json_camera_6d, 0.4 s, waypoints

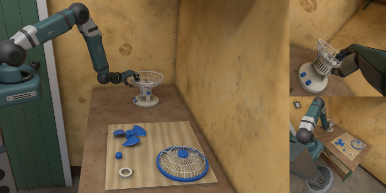R -63 -79 1610, 45 55 70, 62 -76 20, 25, tips 15 27 124, 24 67 125, 7 67 125. Base. Camera 777, 1 -90 -43
{"arm": {"position": [-0.063, -0.079, 1.610], "rotation": [-0.638, -0.349, 0.686, 0.624, -0.756, 0.196], "gripper": 0.025, "thumb": [0.015, 0.027, 0.124], "index": [0.024, 0.067, 0.125], "middle": [0.007, 0.067, 0.125]}, "base": [0.000, 0.000, 0.000]}

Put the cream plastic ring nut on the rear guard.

{"arm": {"position": [-0.063, -0.095, 1.601], "rotation": [-0.639, -0.349, 0.686, 0.624, -0.756, 0.197], "gripper": 0.024, "thumb": [0.015, 0.027, 0.124], "index": [0.024, 0.067, 0.125], "middle": [0.007, 0.066, 0.125]}, "base": [0.000, 0.000, 0.000]}
